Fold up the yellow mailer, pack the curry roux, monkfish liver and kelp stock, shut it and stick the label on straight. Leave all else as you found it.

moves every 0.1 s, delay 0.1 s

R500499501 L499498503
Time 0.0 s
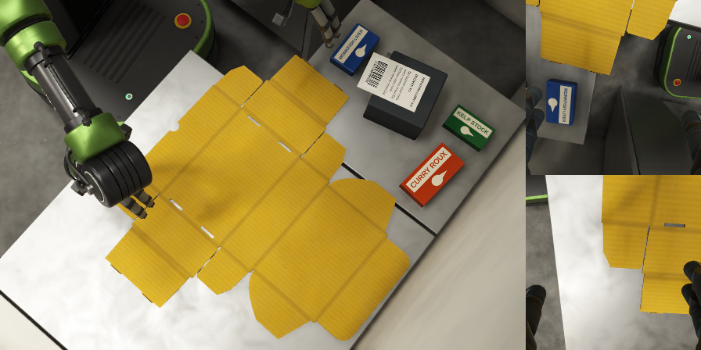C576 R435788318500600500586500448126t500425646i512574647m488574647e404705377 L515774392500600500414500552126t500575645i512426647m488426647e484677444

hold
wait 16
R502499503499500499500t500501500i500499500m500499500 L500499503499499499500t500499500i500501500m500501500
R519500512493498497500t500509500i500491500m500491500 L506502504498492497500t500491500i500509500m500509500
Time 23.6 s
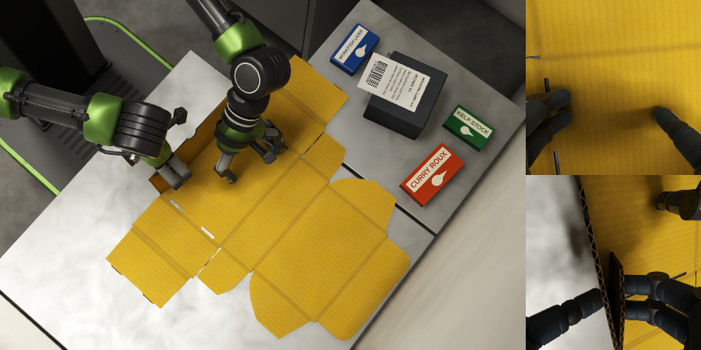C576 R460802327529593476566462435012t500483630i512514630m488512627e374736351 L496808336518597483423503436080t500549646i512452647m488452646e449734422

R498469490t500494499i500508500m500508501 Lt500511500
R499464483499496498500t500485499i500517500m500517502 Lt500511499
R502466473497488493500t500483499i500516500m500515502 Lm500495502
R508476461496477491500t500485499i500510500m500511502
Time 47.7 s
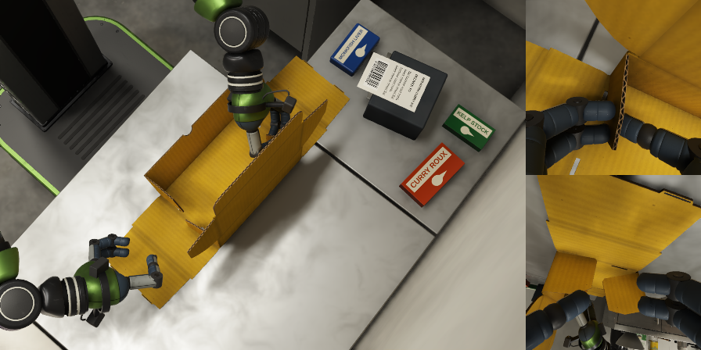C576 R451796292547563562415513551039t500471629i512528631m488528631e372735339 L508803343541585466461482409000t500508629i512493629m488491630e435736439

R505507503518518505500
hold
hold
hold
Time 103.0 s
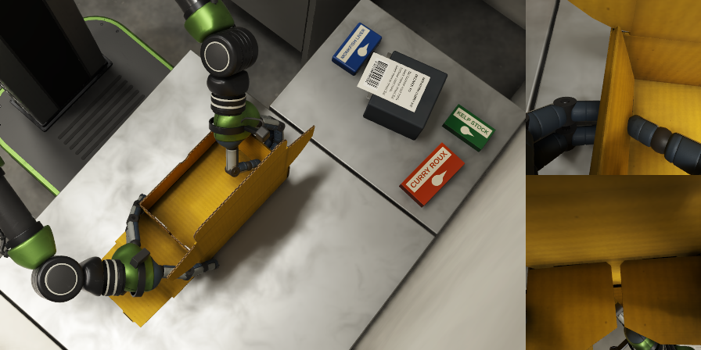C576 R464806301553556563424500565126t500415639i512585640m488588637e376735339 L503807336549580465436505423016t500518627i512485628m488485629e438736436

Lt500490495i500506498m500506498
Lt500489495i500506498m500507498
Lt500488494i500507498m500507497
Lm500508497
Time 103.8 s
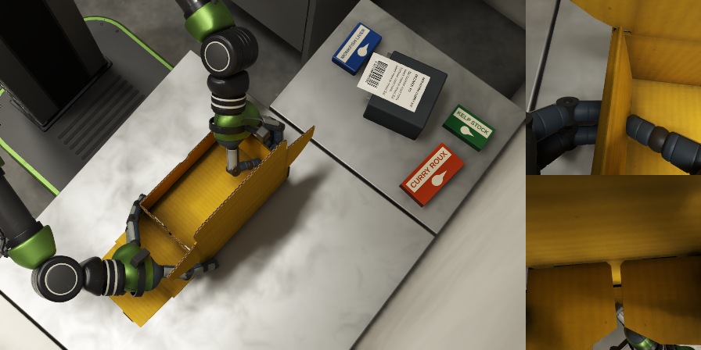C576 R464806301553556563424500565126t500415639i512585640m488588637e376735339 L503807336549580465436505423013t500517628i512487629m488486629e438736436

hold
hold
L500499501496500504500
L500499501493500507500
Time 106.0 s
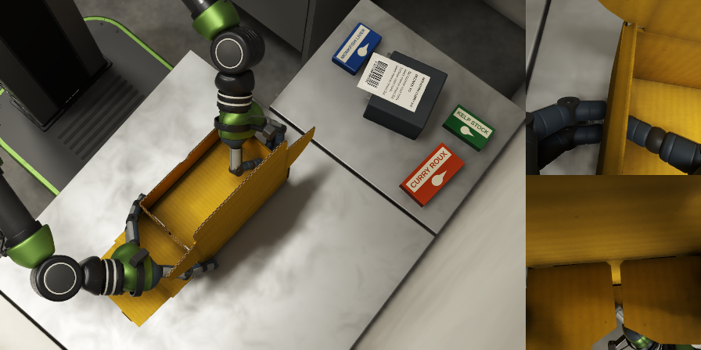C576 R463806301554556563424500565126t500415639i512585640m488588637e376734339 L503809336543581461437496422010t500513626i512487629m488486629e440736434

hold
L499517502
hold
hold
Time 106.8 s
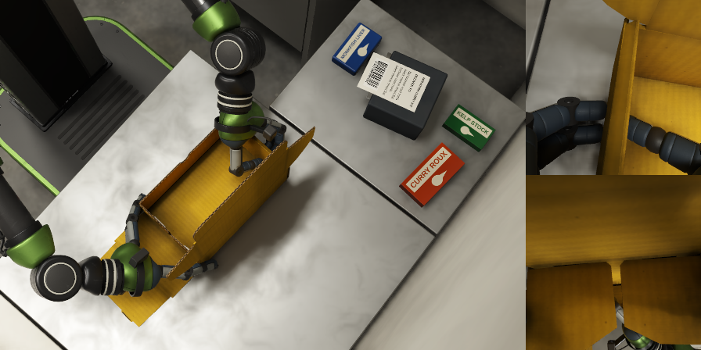C576 R463806301554556563424500565126t500415639i512585640m488588637e376734339 L503809336543582462438496422011t500514626i512487629m488485629e440736434

L499500501
L500498501
L500498501
hold
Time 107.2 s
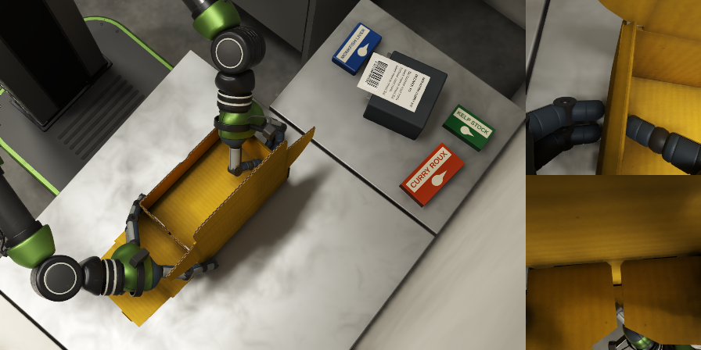C576 R463806301554556563424500565126t500415639i512585640m488588637e375735339 L503809336543581460437495423016t500517627i512484629m488483629e439736435

L499499502
hold
hold
Lt500498499
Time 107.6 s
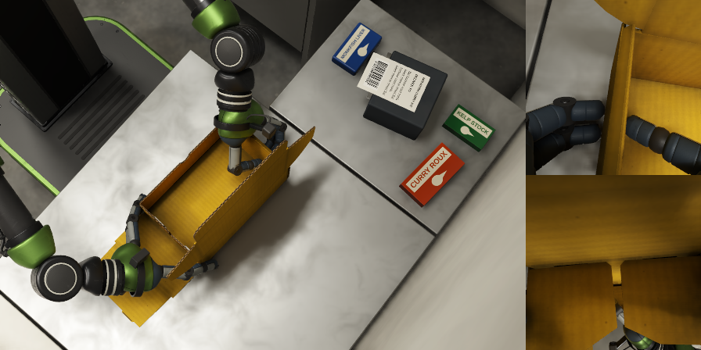C576 R464806301554556563424500565126t500415639i512585640m488588637e375735339 L503808336543581460437495423016t500517627i512484629m488483629e438736435

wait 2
Lt500503503i500503502m500504501
hold
Lt500503502i500503501
Li500505500m500499500
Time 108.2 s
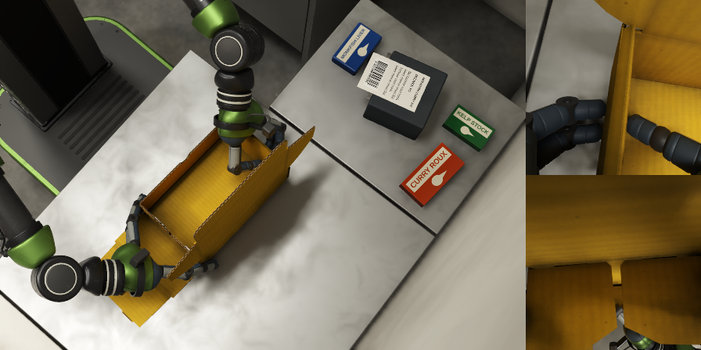C576 R464806301554556563424500565126t500415639i512585640m488588637e375735339 L503808336543581460437495423017t500519629i512487631m488485631e438736435

Lt500497499i500502499m500502499
Lt500490495i500505497m500506497
Lt500485491i500509494m500511494
Lt500486491i500510494m500511494
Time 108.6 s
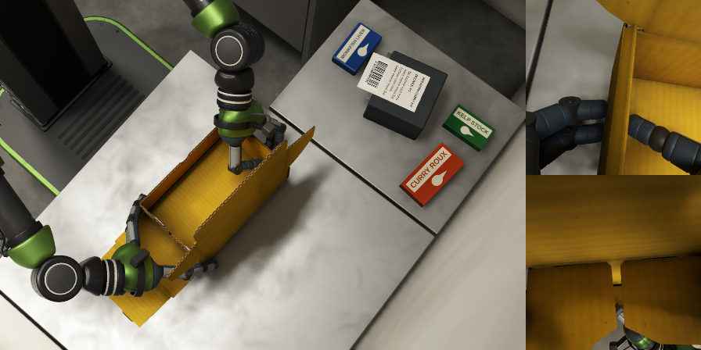C576 R464806301554556563424500565126t500415639i512585640m488588637e375735339 L503809336543581460437495423011t500515627i512488630m488487630e438736435

Lt500488493i500511495m500512495
Li500511495
hold
hold
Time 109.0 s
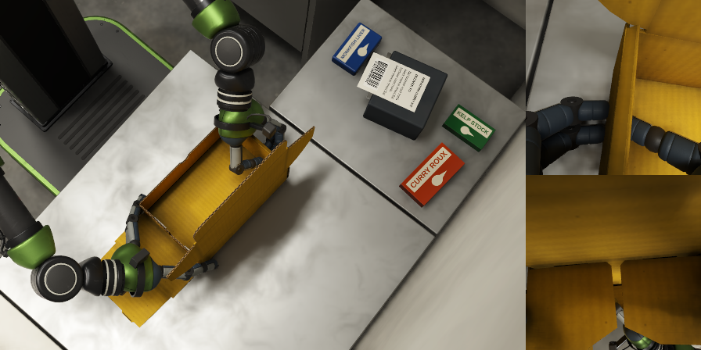C576 R463806301554556563424500565126t500415639i512585640m488588637e375735339 L503809336543581460437496423008t500514627i512490630m488488630e438736435

hold
L499501500t500491495i500509495m500509495
L499504500t500493496i500508496m500508496
L499507500t500494497i500507497m500507497
L499510500i500506497
L499512500t500495497m500506497
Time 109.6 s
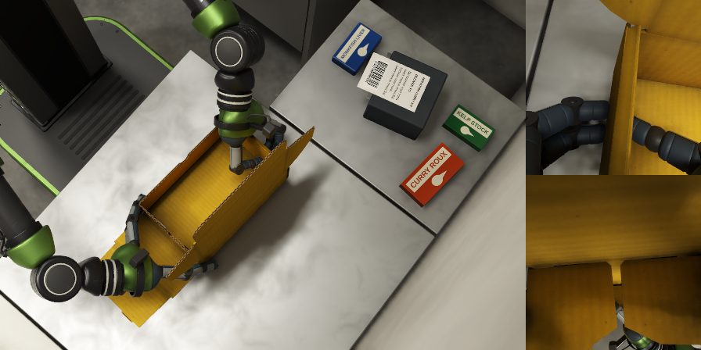C576 R463806301554556563424500565126t500415639i512585640m488588637e376734339 L504809336544581460437496423008t500514627i512490629m488488629e439736435

L499515500i500505498m500506498
L498517501
L498518501m500505498
hold
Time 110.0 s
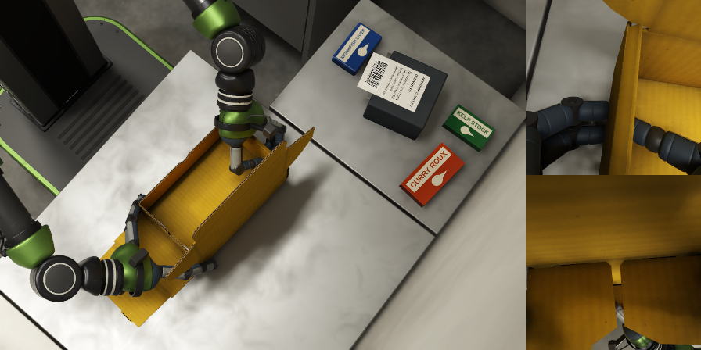C576 R463806301554556563424500565126t500415639i512585640m488588637e376734339 L504809336543581460437496422008t500513627i512490629m488488629e439736434

hold
L499517500t500497499
Ri500478509m500496503 Lt500498499
L499516500
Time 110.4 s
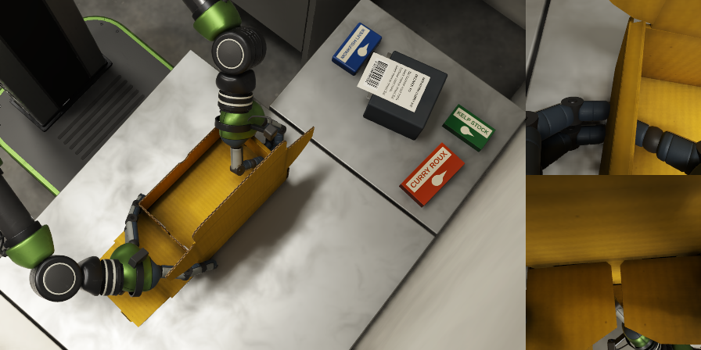C576 R463806301554556563424500565126t500415639i512585640m488588637e376734339 L503810336542582462438496422006t500512626i512490629m488488629e440736434

Lm500505499
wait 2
Lt500499500i500503499m500504499
L499516500t500500501m500503499
L499517500t500501501i500502500
Lm500502500
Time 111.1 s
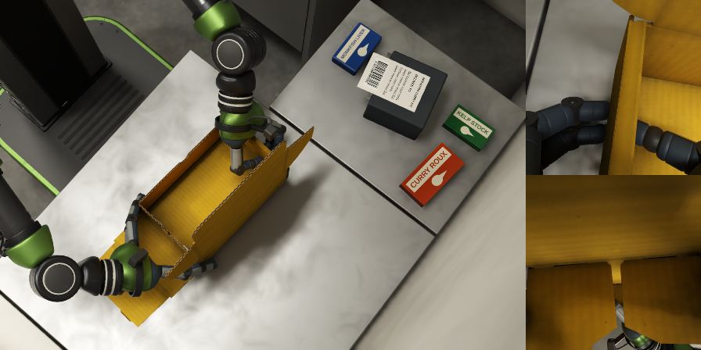C576 R463806301554556563424500565126t500415639i512585640m488589637e376734339 L503810336542582462438496422006t500512627i512490629m488488629e440736434

Lt500501500
Li500501500
hold
hold
Rt500512506i500484507m500496502 L499514500497502496500m500501500
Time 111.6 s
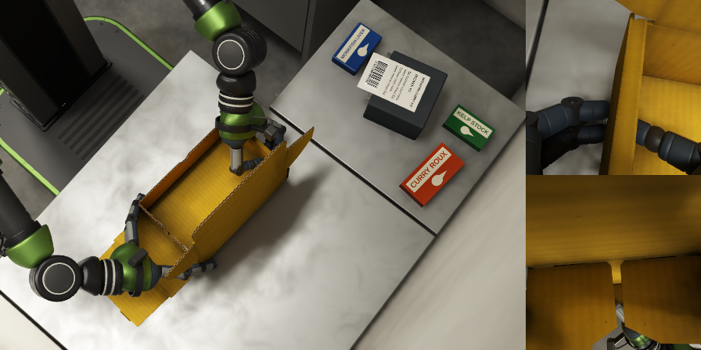C576 R463806301554556563424500565126t500415639i512585640m488589637e376734339 L503810336541583463438496422008t500514627i512490630m488488630e440736433

Rt500504502i500495503m500499501 L500510500497502495500i500501500
Rt500499499i500501499m500501499 L500507500498502494500t500501500i500499500m500499500
Rt500498498i500502498m500502498 L500504500498501494500t500502500i500498500m500498500
Rt500497498i500503498m500503498 L500501500498501494500t500503500i500498500m500497500
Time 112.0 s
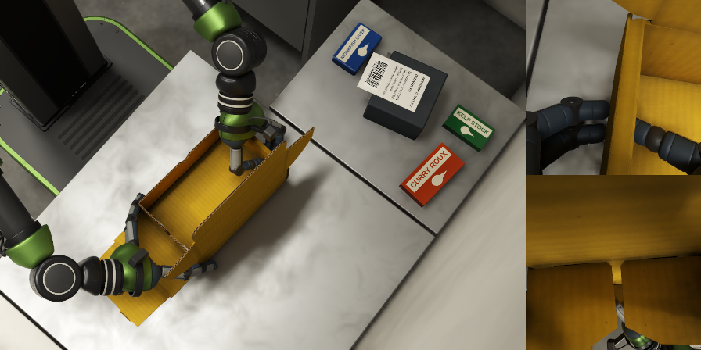C576 R463806301554556563424500565126t500413638i512587638m488591636e375735339 L503810336543583463437499423010t500515627i512488630m488487630e440736434

Rt500496497i500504497m500505497 L499498500498501495500t500502500i500498500m500498500
Rm500504498 Lt500500501i500496500m500498500
Lt500501501m500498500
L499500501t500501502i500497501
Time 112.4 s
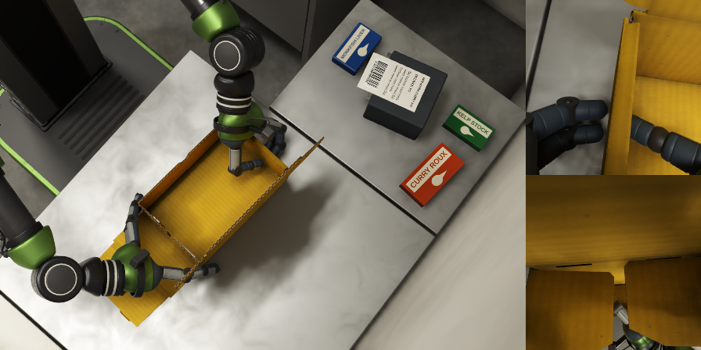C576 R464806301554556563424500565126t500409635i512591636m488595633e375735339 L503809336544581463436500423015t500516628i512485630m488484630e439736435

L500500501499499498500
Lt500501501
hold
hold
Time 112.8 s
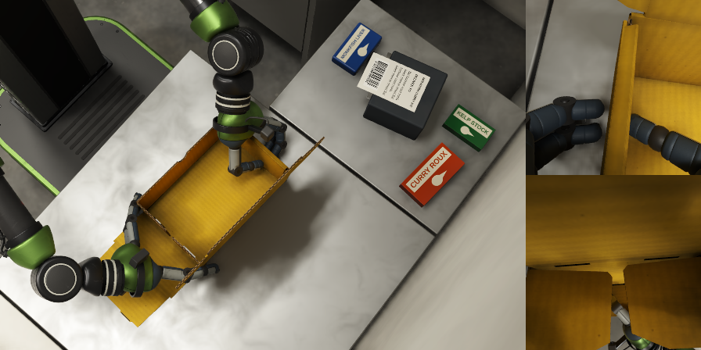C576 R463806301554556563424500565126t500409634i512591635m488595633e375735339 L504809336545581463436500423017t500518629i512484631m488483630e439736435

hold
Li500505500m500504500
hold
Li500505500m500504501
Li500505500m500504501
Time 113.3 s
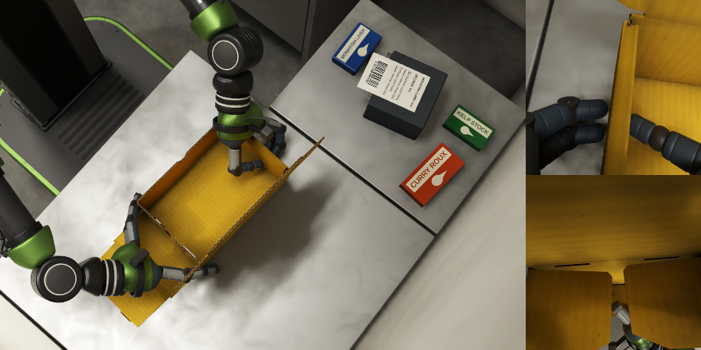C576 R463806301554556563424500565126t500409634i512591635m488595633e375735339 L504809336545581463436500423014t500518629i512488631m488487630e439736435

Rt500501501 Li500505500m500505500
L499503501i500501500m500501500
L499506501t500497498i500502498m500502498
Rm500499501 L499508501t500493496i500504497m500503497
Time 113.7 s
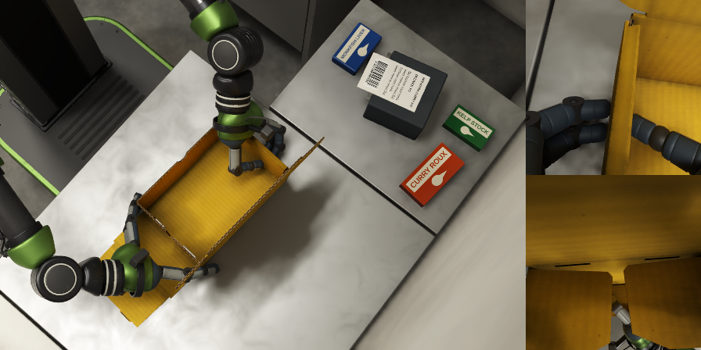C576 R463806301554556563424500565126t500409635i512591635m488595633e375735339 L504809336546581463436500423012t500518629i512490631m488489631e439736435

L499511501t500492496i500506497m500505497
L499513502i500505497
L498515502t500495498i500506498m500506498
Rt500502501 L498517502
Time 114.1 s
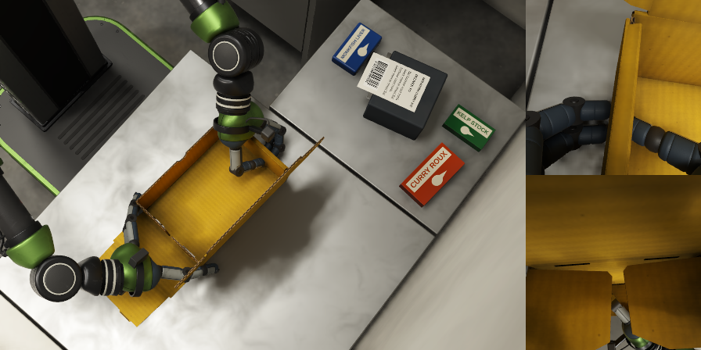C576 R463806301554556563424500565126t500409635i512591635m488596633e376734339 L504810336545581463437500423006t500514627i512491630m488490629e439736434

L498518502
hold
L498519501i500505498
R501501500
hold
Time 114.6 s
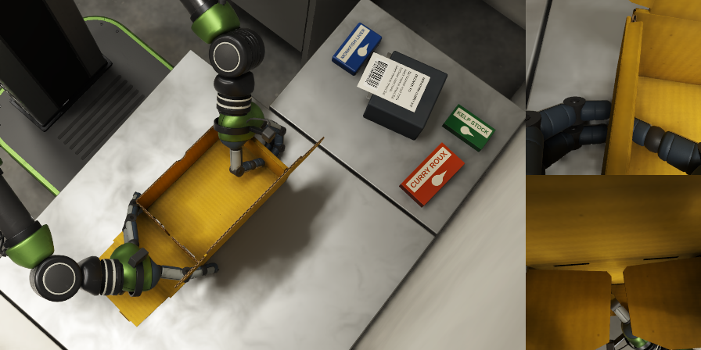C576 R463806301554556563424500565126t500409634i512591635m488596633e376734339 L504810336544582464437500423006t500513627i512491630m488490630e440736433

Rm500498501 L499518501
hold
Rt500503502
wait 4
Rm500499501 Lt500497499i500504498m500504498
Rt500503502 Li500504499m500503499
Lt500498500i500503499
Lt500499500
L499518501m500503499
Lt500499500i500502499m500502499
hold
Rt500504502 Lt500499500
hold
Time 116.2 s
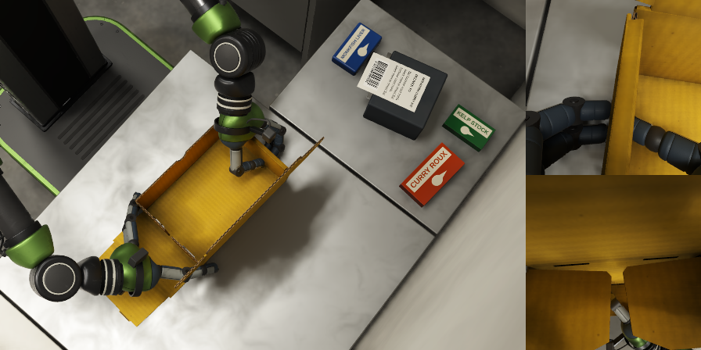C576 R463806301554556563424500565126t500409635i512591635m488595633e376734339 L504810336544583465437500423007t500514628i512491630m488489630e440736433

hold
Rt500502501i500496502m500497501 L499515501498501495500
Rt500508505i500490505m500493505 L499512501498501494500t500499500
Rt500515508i500485507m500488507 L499510501499501493500
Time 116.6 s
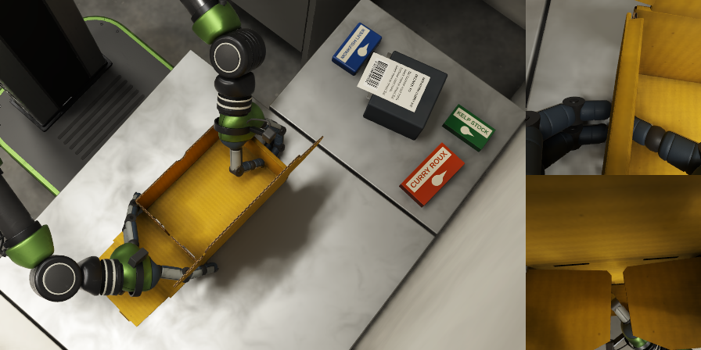C576 R463806301554556563424500565126t500410635i512589637m488594634e376734339 L504810336544583465436502423007t500514628i512491630m488489630e440736433

Rt500517508m500488507 L499508501499500493500
Rt500516507i500485507m500489505 L499506501500500493500
Rt500509505i500487507m500492504 L499504501
Rt500506503m500494503
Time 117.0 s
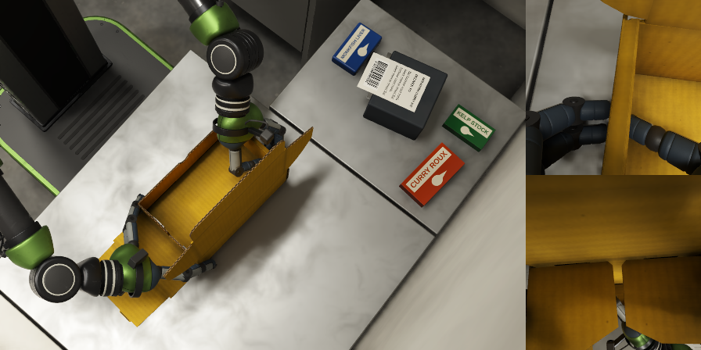C576 R463806300554556563424500565126t500417639i512586638m488589636e375735339 L504810337546582467436505424008t500515628i512491630m488490630e440736434

Ri500488506 L499504500
Rt500504502i500491504m500496502
Rt500502502i500493504m500498502
Rt500501501i500492504m500499501 L499504501499499496500
hold
Rt500501500i500494503m500499500
